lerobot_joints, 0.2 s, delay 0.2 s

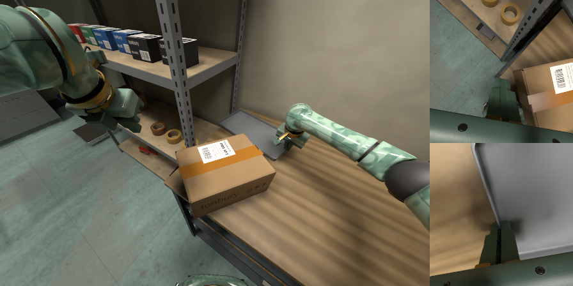R joints 74 35 -71 72 84 -102 -68, 621 -304 21, 23 -22 -95, 70 72 0, 3. L joints 108 57 -75 132 126 -120 114, 430 222 267, 43 0 -91, -1 -100 0, 0. Torso joints 319. Base. Head 3 45. Camera 155 4 498, 71 4 -71, 5 -100 0
{"right_j1.pos": 74.0, "right_j2.pos": 35.0, "right_j3.pos": -71.4, "right_j4.pos": 72.4, "right_j5.pos": 84.0, "right_j6.pos": -102.5, "right_j7.pos": -68.4, "right_grip.pos": 2, "left_j1.pos": 107.8, "left_j2.pos": 57.3, "left_j3.pos": -75.1, "left_j4.pos": 132.4, "left_j5.pos": 126.1, "left_j6.pos": -119.6, "left_j7.pos": 114.1, "left_grip.pos": 0, "t1.pos": 319.4, "forward.pos": 0.0, "left.pos": 0.0, "turn_left.pos": 0.0, "pan.pos": 3.1, "tilt.pos": 45.0}

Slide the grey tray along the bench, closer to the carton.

{"right_j1.pos": 72.5, "right_j2.pos": 40.6, "right_j3.pos": -69.4, "right_j4.pos": 74.0, "right_j5.pos": 83.4, "right_j6.pos": -97.6, "right_j7.pos": -81.5, "right_grip.pos": 0, "left_j1.pos": 107.8, "left_j2.pos": 57.4, "left_j3.pos": -75.1, "left_j4.pos": 132.4, "left_j5.pos": 126.1, "left_j6.pos": -119.6, "left_j7.pos": 114.1, "left_grip.pos": 0, "t1.pos": 319.5, "forward.pos": 0.1, "left.pos": -0.1, "turn_left.pos": 0.0, "pan.pos": 3.0, "tilt.pos": 45.0}
